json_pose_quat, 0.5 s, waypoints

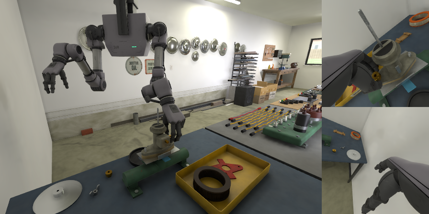R 410 -270 327, 0 0 -100, 100 0 0, 96, tips 15 -12 123, 26 106 124, 5 106 125, -11 40 66, -27 38 59. L 570 317 155, 3 -5 -100, -82 -57 0, 26, tips 15 -25 124, 22 -67 125, 5 -67 125, -12 -42 56, -28 -39 51. Base. Camera 1145 338 466, -95 -10 -30, -10 100 -1
{"right": {"position": [0.410, -0.270, 0.327], "rotation": [0.001, -0.708, -0.706, 0.000], "gripper": 0.096, "thumb": [0.015, -0.012, 0.123], "index": [0.026, 0.106, 0.124], "middle": [0.005, 0.106, 0.125], "ring": [-0.011, 0.040, 0.066], "little": [-0.027, 0.038, 0.059]}, "left": {"position": [0.570, 0.317, 0.155], "rotation": [0.015, 0.886, -0.463, 0.025], "gripper": 0.026, "thumb": [0.015, -0.025, 0.124], "index": [0.022, -0.067, 0.125], "middle": [0.005, -0.067, 0.125], "ring": [-0.012, -0.042, 0.056], "little": [-0.028, -0.039, 0.051]}, "base": [0.000, 0.000, 0.000]}

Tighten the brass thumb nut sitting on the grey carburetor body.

{"right": {"index": [0.026, 0.105, 0.125], "middle": [0.005, 0.107, 0.125]}, "left": {"gripper": 0.060, "thumb": [0.015, -0.009, 0.124], "index": [0.024, -0.085, 0.125], "middle": [0.005, -0.084, 0.125], "ring": [-0.011, -0.040, 0.065], "little": [-0.027, -0.037, 0.059]}}
